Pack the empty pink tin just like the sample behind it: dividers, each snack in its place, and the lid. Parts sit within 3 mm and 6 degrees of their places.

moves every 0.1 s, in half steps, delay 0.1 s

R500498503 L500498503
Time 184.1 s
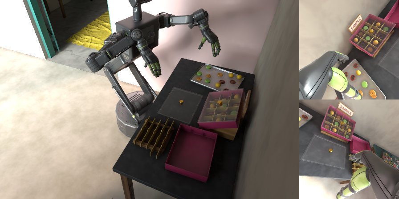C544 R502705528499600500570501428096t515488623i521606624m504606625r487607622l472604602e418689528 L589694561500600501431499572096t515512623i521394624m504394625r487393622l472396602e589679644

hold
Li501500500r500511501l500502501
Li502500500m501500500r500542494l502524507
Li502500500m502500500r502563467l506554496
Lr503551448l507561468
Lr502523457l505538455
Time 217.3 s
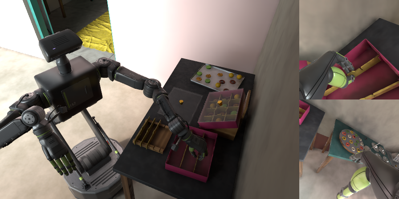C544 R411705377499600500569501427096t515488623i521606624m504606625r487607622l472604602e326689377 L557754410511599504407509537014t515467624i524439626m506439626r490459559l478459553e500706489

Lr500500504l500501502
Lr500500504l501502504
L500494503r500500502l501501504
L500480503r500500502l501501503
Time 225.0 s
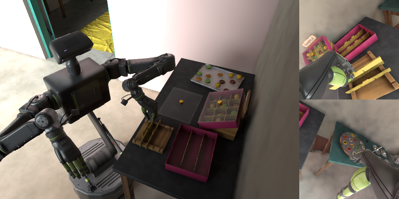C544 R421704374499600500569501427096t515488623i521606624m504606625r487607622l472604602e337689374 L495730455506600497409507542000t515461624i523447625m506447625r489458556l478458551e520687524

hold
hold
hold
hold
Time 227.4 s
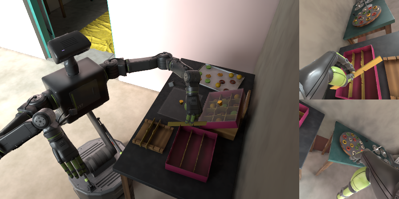C544 R421705374499600500569501427096t515488623i521606624m504606625r487607622l472604602e337689374 L548721440495600494501506600000t515461624i524447625m506447625r489458556l478458551e520693531

L541530491500536497500
L534536491500536497500
L528544493502534499500
L523548494502532499500
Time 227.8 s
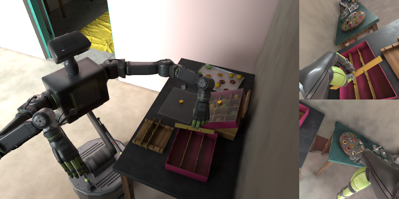C544 R421705374499600500569501427096t515488623i521606624m504606625r487607622l472604602e337689374 L556730438493600496528506596000t515461624i524447625m506447625r489458556l478458551e520696516

L513542497499520498500
L504530499499508498500
L502514503
L500502503
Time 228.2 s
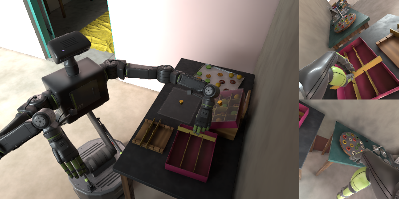C544 R421705374499600500569501427096t515488623i521606624m504606625r487607622l472604602e337689374 L558737437493600496537506593000t515461624i524447625m506447625r489458556l478458551e519698510

hold
hold
L498506501499500498500
L500516500498500497500
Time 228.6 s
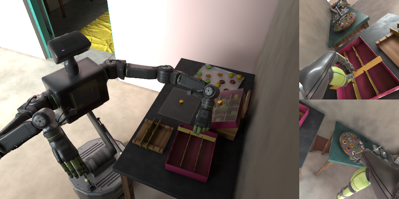C544 R421705374499600500569501427096t515488623i521606624m504606625r487607622l472604602e337689374 L558737437494600496537506593000t515461624i524447625m506447625r489458556l478458551e519699510

L500518500
L500514500
L500512500
L498514501499502498500
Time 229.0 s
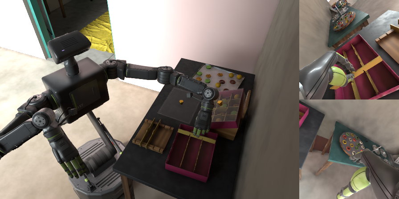C544 R421705374499600500569501427096t515488623i521606624m504606625r487607622l472604602e337689374 L558741437495600495537507593000t515461624i524447625m506447625r489458556l478458551e519701511

L497516502496500495500
L495518504498500494500
L495520504498500494500t501490497i499504499m499506497e502506516
L497522502
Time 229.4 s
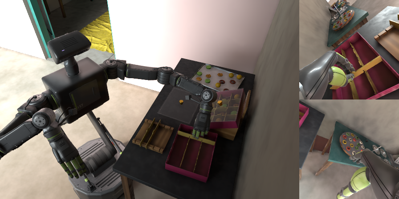C544 R421705374499600500569501427096t515488623i521606624m504606625r487607622l472604602e337689374 L558746437499600493538507592000t515461624i524447625m506447625r489458556l478458551e519703514

L498522501
L497524500
L497522500
L498518501
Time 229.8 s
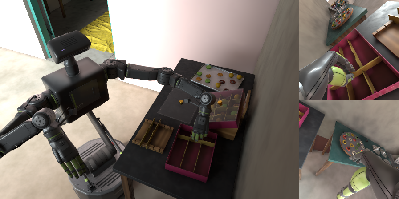C544 R421705374499600500569501427096t515488623i521606624m504606625r487607622l472604602e337689374 L558752437499600493538507592000t515461624i524447625m506447625r489458556l478458551e519706515

L498508501
hold
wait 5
Lt501495498i499502499m500503498
Lt501500500i500501500m500501500
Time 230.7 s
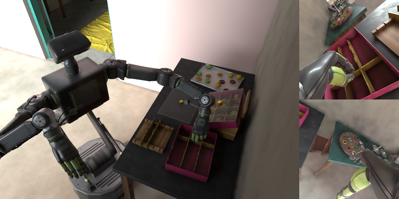C544 R421705374499600500569501427096t515488623i521606624m504606625r487607622l472604602e337689374 L558753437499600493538507592000t515461624i524447625m506447625r489458556l478458551e519706514

Lt500502500i500498500m500498500
Lt500504500i500495500m500496500
Lt500506500i501491500m500491500r500501502l500501501
Li500493500m500493500r501503503l500500503
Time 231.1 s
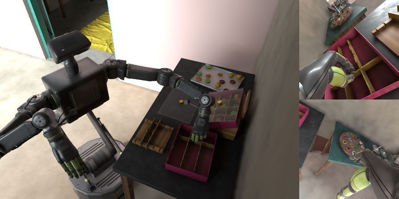C544 R421705374499600500569501427096t515488623i521606624m504606625r487607622l472604602e337689374 L558753437499600493538507592005t515464624i524444625m506444625r489458556l478458551e519707514

Lt500502500r500502506l500501503
Lr500501504l501502506
Li499500500m501500500r500500503
Lr500500502l500500503
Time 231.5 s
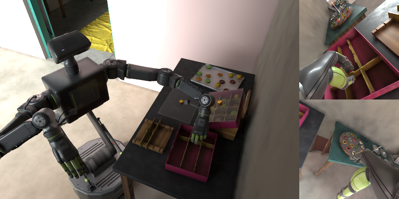C544 R421705374499600500569501427096t515488623i521606624m504606625r487607622l472604602e337689374 L558753437499600493538507592014t515468624i524438625m506439625r490460561l478460555e519707514

L498488501r500500502l500500502
L498474501r500500502
L494454502500496500500r500500502
L490438503500488500500r500500502
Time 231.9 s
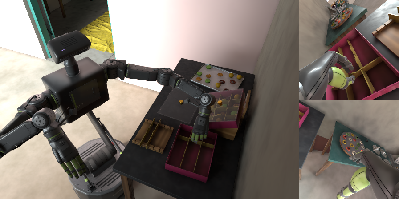C544 R421705374499600500569501427096t515488623i521606624m504606625r487607622l472604602e337689374 L558751437499600493538507592014t515467624i524438625m507439625r490460564l478461559e519706515

L482432506500478500500
L475436510498472501500e503472559
L467444510498468501500
L463450511500466500500
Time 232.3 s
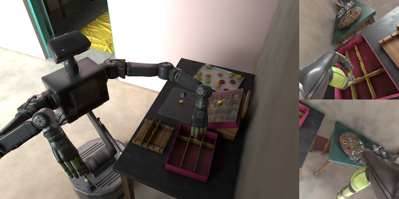C544 R421705374499600500569501427096t515488623i521606624m504606625r487607622l472604602e337689374 L553736438500600493520507598014t515467624i524438625m507439625r490460566l478461559e520699527

L456454512500464500500
L450456514498464501500
L442462517500466503500
L436468519500466503500
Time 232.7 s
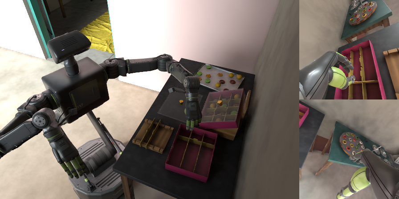C544 R421705374499600500569501427096t515488623i521606624m504606625r487607622l472604602e337689374 L544727441502600493493507600014t515467624i524438625m507439625r490460566l478461559e519694538

L434472519500466503500
L429478520500466503500
L426486519501466502500
L425492521501464502500
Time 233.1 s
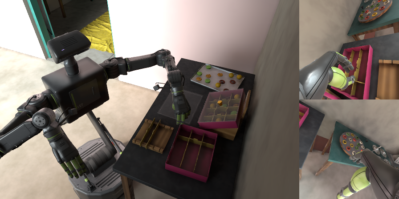C544 R421705374499600500569501427096t515488623i521606624m504606625r487607622l472604602e337689374 L531722444503600493471507595014t515467624i524438625m507439625r490460566l478461559e518692544

L425498521500464503500e498488504
L428506521500466503500e499486493
L429514520501466502500e504488482
L434520519501466502500
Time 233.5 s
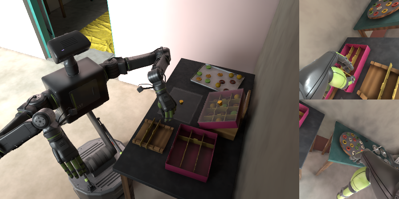C544 R421705374499600500569501427096t515488623i521606624m504606625r487607622l472604602e337689374 L515722448505600494446508584014t515467624i524438625m507439625r490460566l478461559e517690545

L440528517500466503500
L447532516500464503500
L453538514501464502500
L459544512501466502500
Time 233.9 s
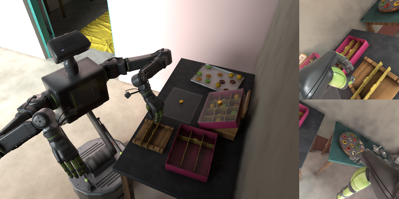C544 R421705374499600500569501427096t515488623i521606624m504606625r487607622l472604602e337689374 L502727452506600495426507567014t515467624i524438625m507439625r490460566l478461559e519689537

L465548510501468502500
L473554508500470500500
L482548506500476500500
L491536505
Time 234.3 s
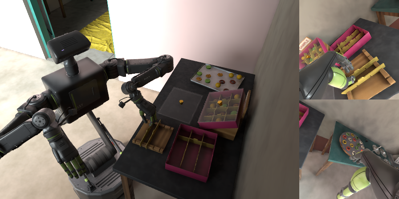C544 R421705374499600500569501427096t515488623i521606624m504606625r487607622l472604602e337689374 L494740454507600497411507545014t515467624i524438625m507439625r490460566l478461559e520694522

L497522502e498508491
Le500496500
hold
hold
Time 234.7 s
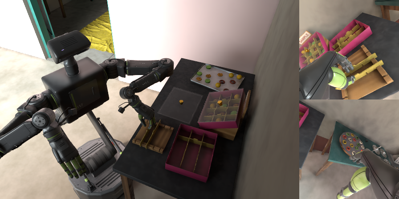C544 R421705374499600500569501427096t515488623i521606624m504606625r487607622l472604602e337689374 L493744454507600497410507542014t515467624i524438625m507439625r490460566l478461559e520694521

hold
hold
hold
L501500502
hold
